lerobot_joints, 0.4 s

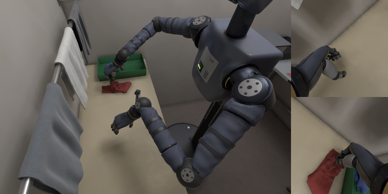R joints 63 59 -86 95 45 -44 51, 587 -310 889, 1 0 -100, 100 6 1, 0, tips 14 44 125, 22 52 126, 2 50 126, -13 47 122, -28 49 109. L joints 49 32 -70 110 22 -83 68, 519 80 914, 0 0 -100, -100 3 0, 52, tips 15 -13 124, 21 -80 125, 4 -80 125, -13 -81 122, -27 -83 109. Torso joints 765. Base. Camera 463 497 1636, -9 -64 -76, -99 14 0
{"right_j1.pos": 62.9, "right_j2.pos": 58.8, "right_j3.pos": -85.5, "right_j4.pos": 94.8, "right_j5.pos": 44.7, "right_j6.pos": -44.3, "right_j7.pos": 50.9, "right_grip.pos": 0, "right_thumb_x.pos": 14.3, "right_thumb_y.pos": 43.8, "right_thumb_z.pos": 125.2, "right_index_x.pos": 21.9, "right_index_y.pos": 52.0, "right_index_z.pos": 126.2, "right_middle_x.pos": 2.4, "right_middle_y.pos": 50.2, "right_middle_z.pos": 126.5, "right_ring_x.pos": -12.9, "right_ring_y.pos": 46.7, "right_ring_z.pos": 122.0, "right_little_x.pos": -27.6, "right_little_y.pos": 48.7, "right_little_z.pos": 108.7, "left_j1.pos": 49.0, "left_j2.pos": 32.1, "left_j3.pos": -70.2, "left_j4.pos": 110.3, "left_j5.pos": 22.5, "left_j6.pos": -82.7, "left_j7.pos": 68.1, "left_grip.pos": 54, "left_thumb_x.pos": 14.8, "left_thumb_y.pos": -13.1, "left_thumb_z.pos": 124.2, "left_index_x.pos": 21.0, "left_index_y.pos": -80.3, "left_index_z.pos": 125.4, "left_middle_x.pos": 3.8, "left_middle_y.pos": -80.2, "left_middle_z.pos": 125.0, "left_ring_x.pos": -12.7, "left_ring_y.pos": -81.0, "left_ring_z.pos": 121.7, "left_little_x.pos": -27.4, "left_little_y.pos": -83.2, "left_little_z.pos": 109.2, "t1.pos": 765.2, "forward.pos": 0.0, "left.pos": 0.0, "turn_left.pos": 0.0}

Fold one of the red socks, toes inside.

{"right_j1.pos": 63.8, "right_j2.pos": 61.1, "right_j3.pos": -87.3, "right_j4.pos": 98.6, "right_j5.pos": 43.7, "right_j6.pos": -44.8, "right_j7.pos": 53.1, "right_grip.pos": 0, "right_thumb_x.pos": 20.3, "right_thumb_y.pos": 83.6, "right_thumb_z.pos": 104.4, "right_index_x.pos": 18.6, "right_index_y.pos": 29.1, "right_index_z.pos": 115.2, "right_middle_x.pos": 5.4, "right_middle_y.pos": 37.4, "right_middle_z.pos": 118.7, "right_ring_x.pos": -12.9, "right_ring_y.pos": 46.6, "right_ring_z.pos": 122.0, "right_little_x.pos": -27.5, "right_little_y.pos": 48.6, "right_little_z.pos": 108.8, "left_j1.pos": 49.0, "left_j2.pos": 32.1, "left_j3.pos": -70.2, "left_j4.pos": 110.3, "left_j5.pos": 22.4, "left_j6.pos": -82.8, "left_j7.pos": 68.1, "left_grip.pos": 54, "left_thumb_x.pos": 14.9, "left_thumb_y.pos": -13.0, "left_thumb_z.pos": 124.3, "left_index_x.pos": 21.0, "left_index_y.pos": -79.9, "left_index_z.pos": 125.3, "left_middle_x.pos": 3.8, "left_middle_y.pos": -80.8, "left_middle_z.pos": 125.0, "left_ring_x.pos": -12.7, "left_ring_y.pos": -81.2, "left_ring_z.pos": 121.7, "left_little_x.pos": -27.4, "left_little_y.pos": -83.4, "left_little_z.pos": 109.1, "t1.pos": 765.1, "forward.pos": 0.0, "left.pos": 0.0, "turn_left.pos": 0.0}
